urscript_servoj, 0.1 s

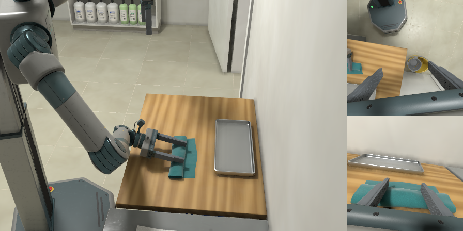R joints 42 44 -102 110 -36 -94 -63, 582 -307 32, 92 -31 -25, -32 -95 -1, 90. L joints 100 40 -82 115 -77 100 -104, 524 179 380, 0 0 -100, 0 100 0, 128. Torso joints 847. Camera 300 -1479 1128, 16 78 -60, 98 -21 0
servoj([0.7266, 0.7742, -1.7740, 1.9254, -0.6229, -1.6369, -1.0942]) # right
rq_move(77) # right
servoj([1.7425, 0.7045, -1.4283, 2.0102, -1.3431, 1.7428, -1.8068]) # left
rq_move(0) # left
set_torso([0.847])

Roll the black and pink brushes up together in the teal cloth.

servoj([0.7248, 0.7742, -1.7726, 1.9235, -0.6161, -1.6289, -1.0857]) # right
servoj([1.7426, 0.7036, -1.4282, 2.0084, -1.3428, 1.7433, -1.8078]) # left
